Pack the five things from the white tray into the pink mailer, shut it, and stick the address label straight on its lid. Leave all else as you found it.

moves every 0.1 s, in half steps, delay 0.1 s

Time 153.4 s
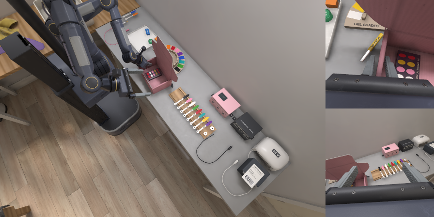C570 R481660340584545529531503405110e408596387 L475755436550578538560500420024e421659469

L495422501510502487503
L492428502506506490500
L491444508504512493500
L486464520503522495500
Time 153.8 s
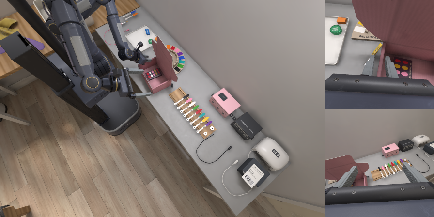C570 R481659340584545529531503405110e408596388 L475741436557571541558500419027e418650469

L481484528500532496500
L477494531500538496500
L476496530500540496500e460490572
L475504527502540497500e462496568
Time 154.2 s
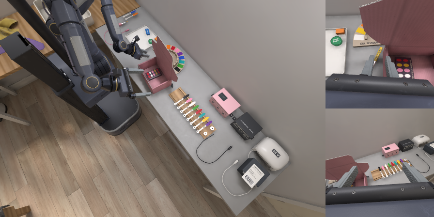C570 R481659340584545529531503405110e408596388 L471736442567569529540499408027e412643479

L477516524502538497500
L479538520500538496500
L479556516500538496500
L480558511500532496500
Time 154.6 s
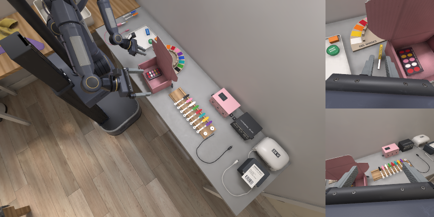C570 R481659340584545529531503405110e408596387 L467740447574566509512500401027e405645493

L483548509501526498500
L489528503501516498500
L496510500
hold
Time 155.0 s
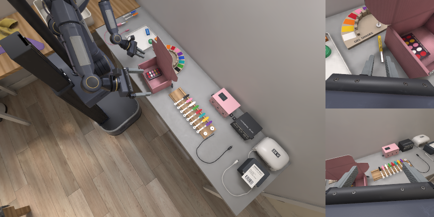C570 R481659340584545529531503405110e408596387 L464750449576565495493500400027e402655502

hold
hold
hold
L508508498499500502500
L522520494500498504500
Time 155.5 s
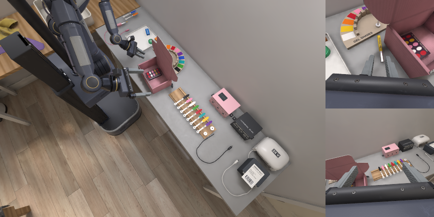C570 R481659340584545529531503405110e408596387 L464750449576565495493500400027e402655502

L533534491500498507500
L536538491500500507500
L532534493499500506500
L528528496
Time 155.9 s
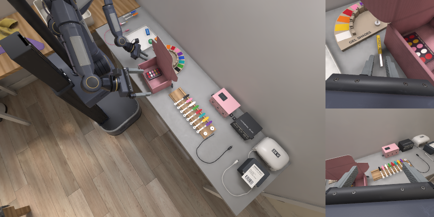C570 R481659340584545529531503405110e408596388 L471757447573569495494500400027e408659497

L524524498
L520520498500500500483
L513512498
L505506499
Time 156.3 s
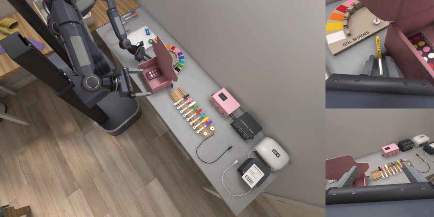C570 R481659340584545529531503405110e408596387 L476762447572569495494499400027e410663496

hold
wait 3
L498498499500500500497
hold
hold
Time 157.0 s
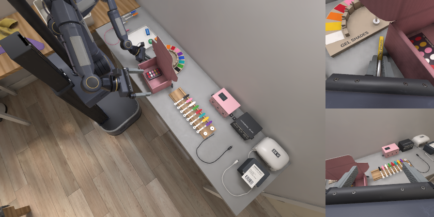C570 R481659340584545529531503405110e408596387 L477763446572570495494499400012e410664495

hold
L474482501
L451464504e480462514
L442454503502498501500
L449450500500494504500
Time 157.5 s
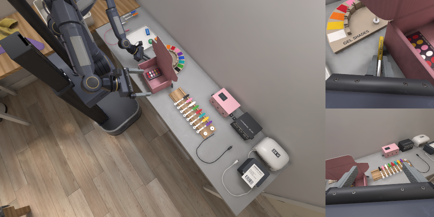C570 R481659340584545529531503405110e408596387 L472759447572569495494499400012e408660497

L462440494499486509500
L473428491499478513500
L483420485499472518500
L489418482498470520500
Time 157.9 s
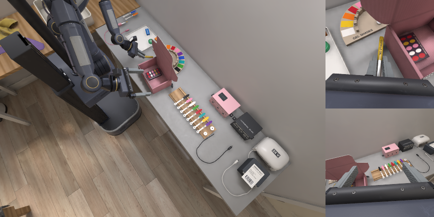C570 R481659340584545529531503405110e408596387 L464745446566575503506499400012e404639489

L497424473497470521500
L506434462497472521500
L520456447496474519500
L532476433495476516500
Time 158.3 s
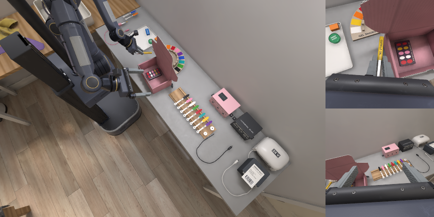C570 R481659340584545529531503405110e408596387 L464730439553584514526499404012e402626475

L541494422495478516500
L549502413494480515500
L551506412494480515500
L549510415494480515500
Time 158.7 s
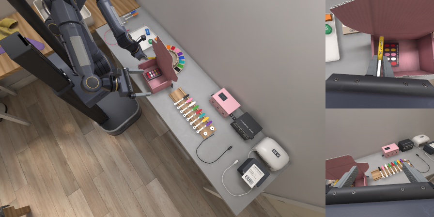C570 R481660340584545529531503405110e408596387 L473729425542589518540500408012e409631465

L540526440495486509500
L529544466497492505500
L518560489
L511570502
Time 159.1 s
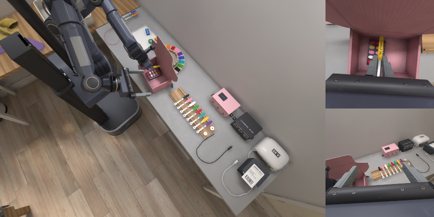C570 R481660340584545529531503405110e408596388 L481734411532593519549500413012e418643453

L508568507499500497500
L506564506
L502548501
L499532502
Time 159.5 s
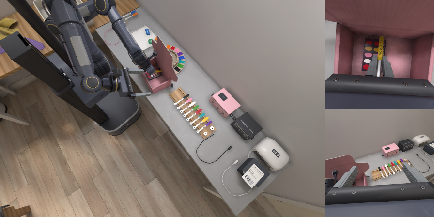C570 R481660340584545529531503405110e408596388 L484749412532593519550500413012e422652451

L497526501
L497526501
L497526501
L497524501500500500511
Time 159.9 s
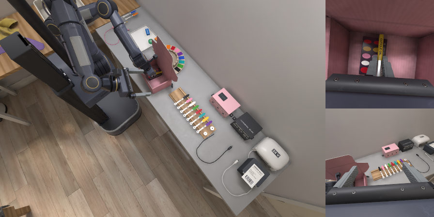C570 R481660340584545529531503405110e408596387 L484756412533593519550500413012e424657449

L497514501
hold
hold
hold
